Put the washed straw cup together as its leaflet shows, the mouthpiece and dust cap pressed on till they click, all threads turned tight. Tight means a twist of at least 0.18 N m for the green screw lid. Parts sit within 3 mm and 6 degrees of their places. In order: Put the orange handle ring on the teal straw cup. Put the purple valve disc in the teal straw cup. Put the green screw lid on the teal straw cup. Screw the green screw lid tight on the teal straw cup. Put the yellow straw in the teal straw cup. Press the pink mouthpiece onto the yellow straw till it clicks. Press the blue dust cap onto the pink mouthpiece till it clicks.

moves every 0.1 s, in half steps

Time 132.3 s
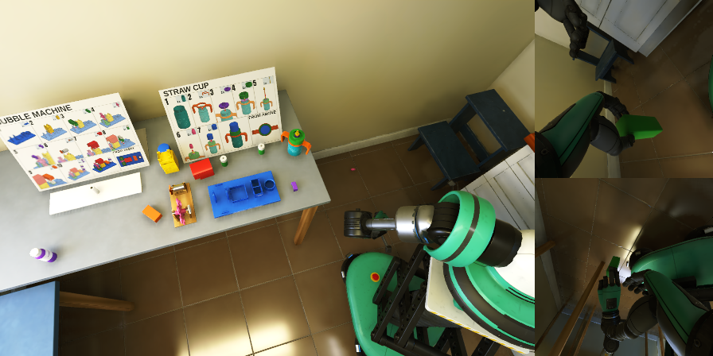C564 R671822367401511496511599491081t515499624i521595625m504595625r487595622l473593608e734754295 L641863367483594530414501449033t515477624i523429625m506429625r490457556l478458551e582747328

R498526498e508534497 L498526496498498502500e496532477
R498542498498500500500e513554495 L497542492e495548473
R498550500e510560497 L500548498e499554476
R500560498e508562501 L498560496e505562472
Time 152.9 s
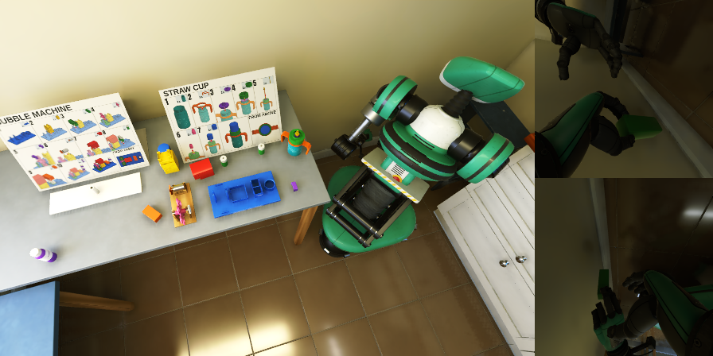C564 R681878507405511531507599487081t515499624i521595625m504595625r487595622l473593608e725805421 L654891518488579560402501479033t515477624i523430625m507429625r490457556l478458551e595798439

L504442478510510501500
L504452482510508501500
L503472490506504501500
Lt503470490m499514495
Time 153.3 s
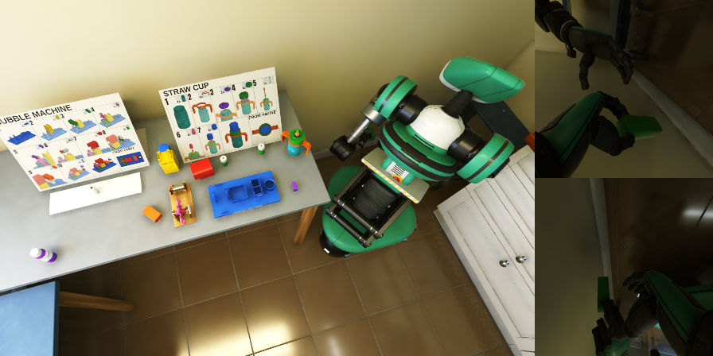C564 R681878507405511531507599487081t515499624i521595625m504595625r487595622l473593608e725805421 L655883515491576564401501484033t515477624i523430625m507429625r490457556l478458551e592792433

hold
hold
L500498500
B498498500
B493493500
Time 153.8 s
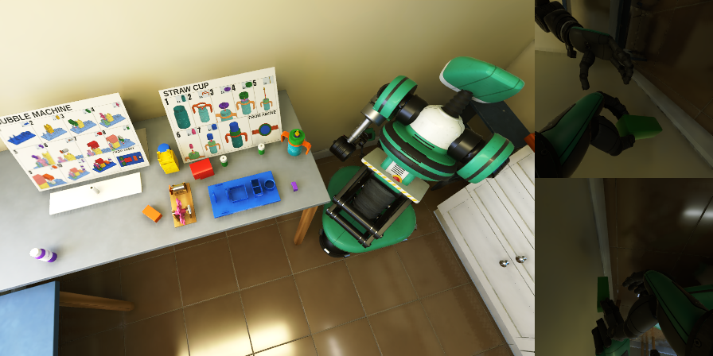C564 R681878507405511531507599487081t515499624i521595625m504595625r487595622l473593608e725805421 L655883514491576564401501484033t515477624i523429625m506429625r490457556l478458551e592792433

B486485501
B479476502
B472469502
B465463502
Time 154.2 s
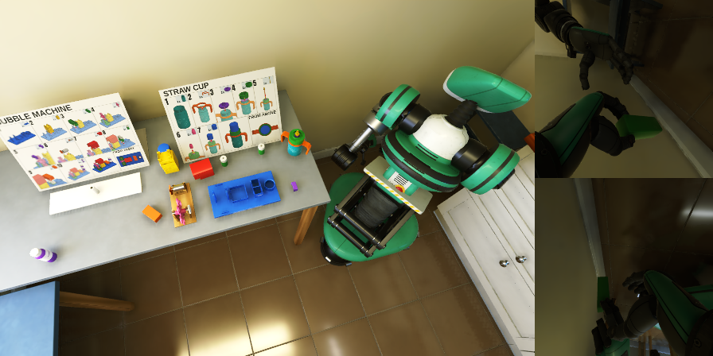C564 R681878493405511530507599487081t515499624i521595625m504595625r487595622l473593608e725804410 L655883501490576564401501484033t515477624i523429625m506429625r490457556l478458551e592792421

B460458503
B457453503
B455451503
B454450503
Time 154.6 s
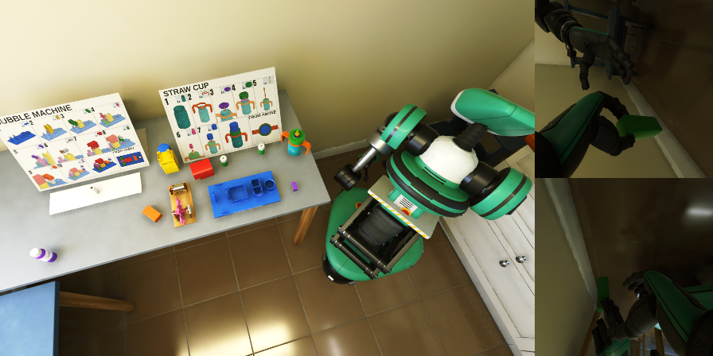C564 R681878468405511530507599487081t515499624i521595625m504595625r487595622l473593608e726805385 L655883475490576564401501483033t515477624i523429625m506429625r490457556l478458551e593792396

B455451503
B458454503
B461458503
B466463502
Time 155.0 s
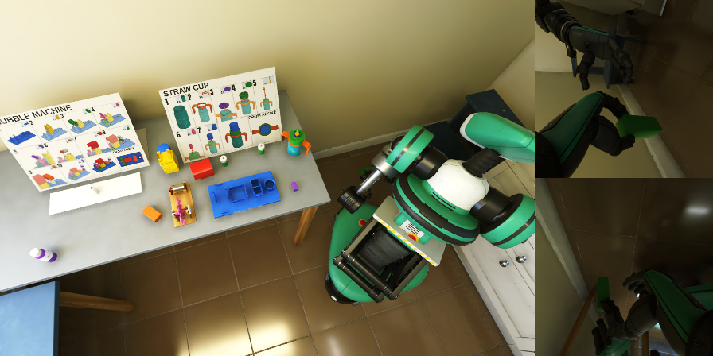C564 R681878443405511529508599487081t515499624i521595625m504595625r487595622l473593608e727805361 L655883450489576564402501482033t515477624i523429625m506429625r490457556l478458551e594792370

B472470502
B479478501
B487486501
B493492499
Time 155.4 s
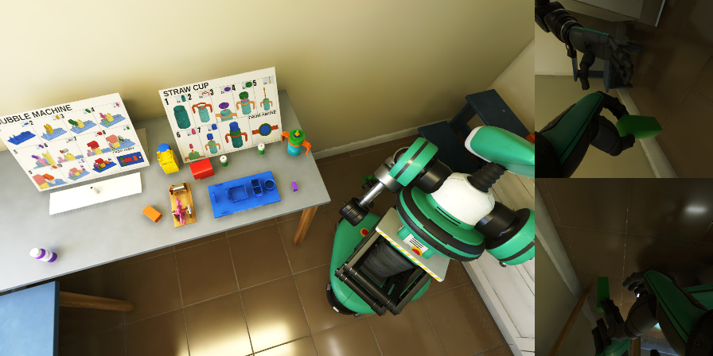C564 R681877432405511529508599488081t515499624i521595625m504595625r487595622l473593608e727805348 L656883439489576564402501482033t515477624i523429625m506429625r490457556l478458551e594792357

B490492492
B478486481
B465479471
B460476468
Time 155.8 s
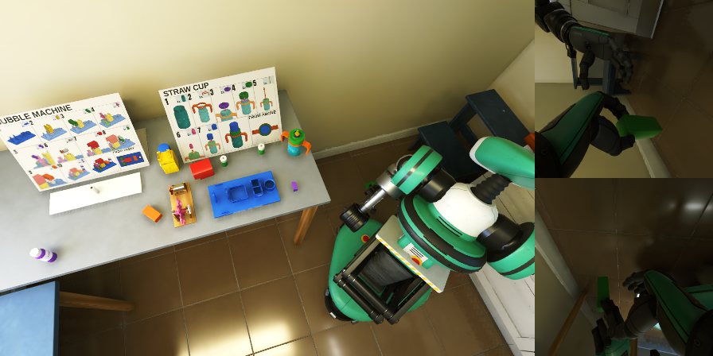C564 R685878419407511534507599487081t515499624i521595625m504595625r487595622l473593608e727805335 L660883427493576564401501488033t515477624i523429625m506429625r490457556l478458551e594792350

Lt504469490 B465478471
B477485480
B489493493
B490493509
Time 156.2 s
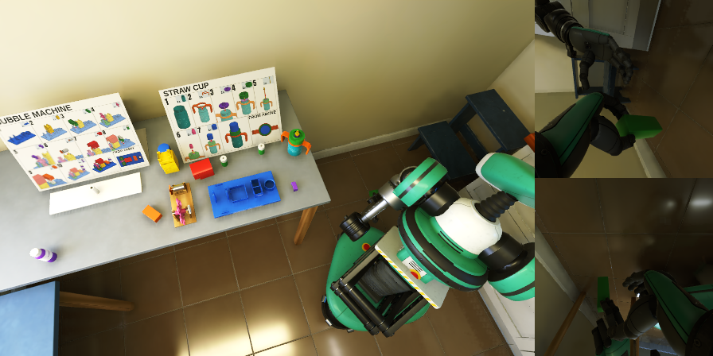C564 R687878408408511538506599487081t515499624i521595625m504595625r487595622l473593608e724805318 L662883417496576565400501492033t516477624i523429625m506430625r490457556l478458551e593792341

B482486526
B470476542
B461469555
B455463566
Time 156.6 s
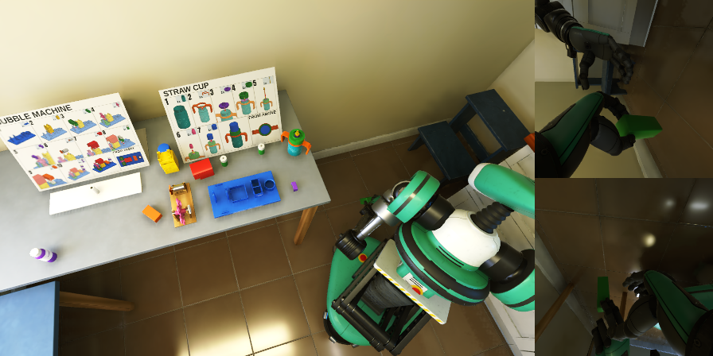C564 R671878396404511526508599487081t515499624i521595625m504595625r487595622l473593608e720804313 L645883402488576564402501480033t516477624i523429625m506430625r490457556l478458551e587792322

B452459573
B450457575
B450458573
B454461568
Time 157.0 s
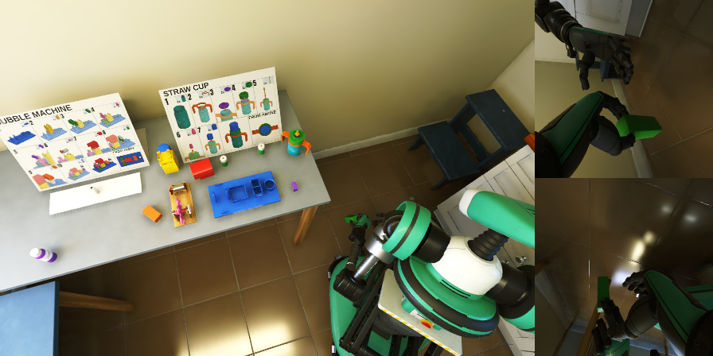C564 R650878376401511508510599489081t515499624i521595625m504595625r487595622l473593608e713805303 L624883378476576560407501462033t516477624i523429625m506430625r490457556l478458551e581792284

B460467559
B468474547
B478483531
B489492515
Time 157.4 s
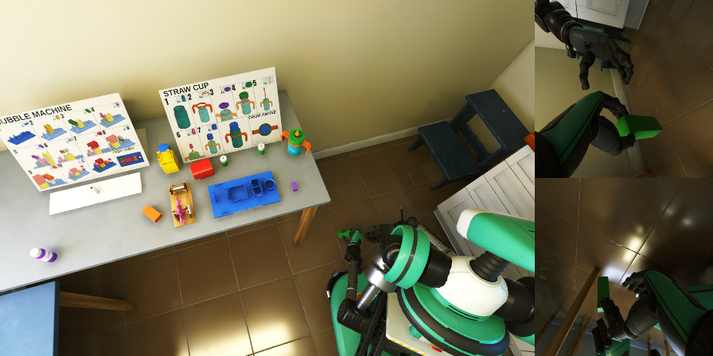C564 R637877359401511494512599491081t515499624i521595625m504595625r487595622l473593608e710805295 L611883356468576557414501450033t516477624i523429625m506430625r490457556l478458551e581792258

hold
Lt502470490
hold
hold
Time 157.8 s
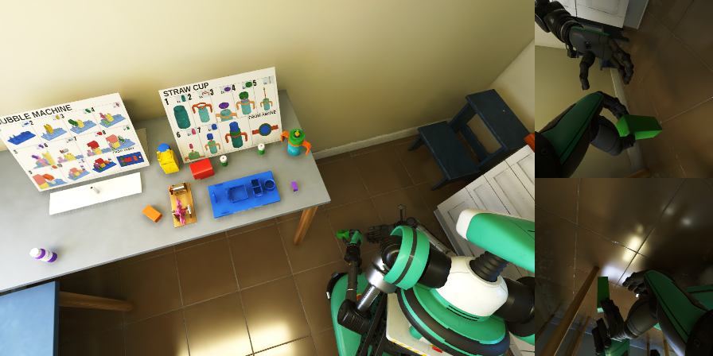C564 R637878359401511494512599491081t515499624i521595625m504595625r487595622l473593608e709805294 L610883356468576556414501449033t516478624i523429625m506430625r490457556l478458551e581792257

R518490500509502495500e534510482
R536482498519504492500e568516463
R555474492528506487500e589516446
R561466493532506487500e587510439
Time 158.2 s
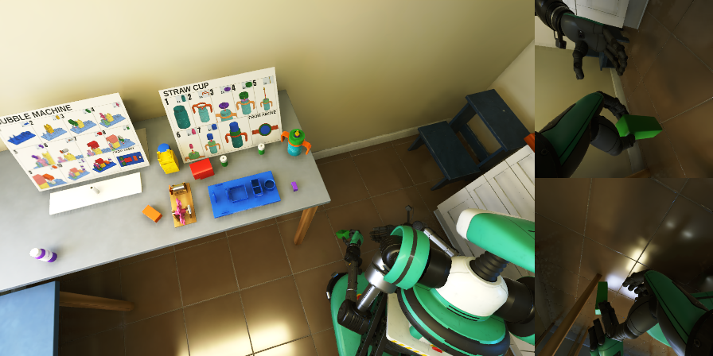C564 R645874358402518499518598504081t515499624i521595625m504595625r487595622l473593608e720807288 L610883356468576556414501449033t516478624i523429625m506430625r490457556l478458551e581792257

R565464493534508486500e576508432
R565466491536508486500e564506431
R565464493536508486500
R567464493536508486500
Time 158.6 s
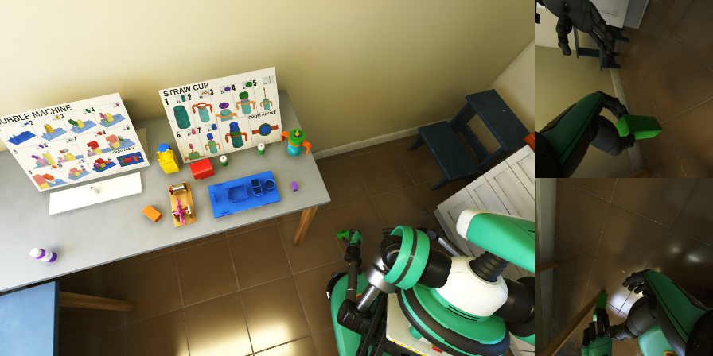C564 R658867357404527510529592527081t515499624i521595625m504595625r487595622l473593608e735808275 L610883356468576556414501449033t516478624i523429625m506430625r490457556l478458551e581792257

R565464493536508486500
R565460493536506486500
R565456493536506484500
R567454493534508484500
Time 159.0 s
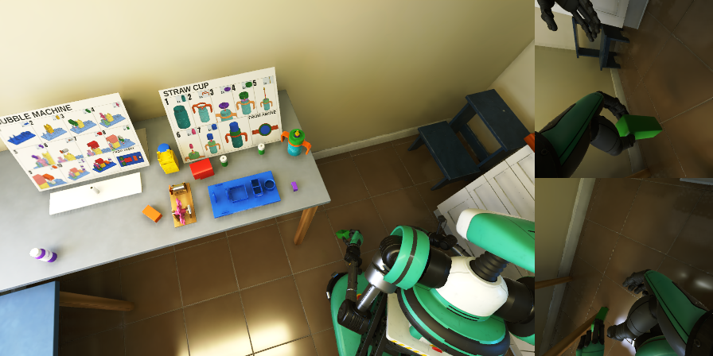C564 R672859356409534522540579547081t515499624i521595625m504595625r487595622l473593608e745805263 L610883356468576556414501449033t516478624i523429625m506430625r490457556l478458551e581792257

R567452493534508486500
R567448493536508486500
R565446493536508486500
R565444493536508486500e526474445
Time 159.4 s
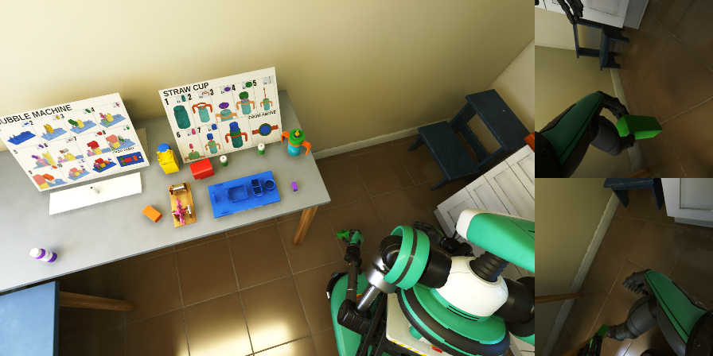C564 R685848356414536536550561561081t515499624i521595625m504595625r487595622l473593608e751801250 L610883356468576556414501449033t516478624i523429625m506430625r490457556l478458551e581792257

R567440495536508486500
R567440495536508486500
R567440495536508486500
R567440495536508484500
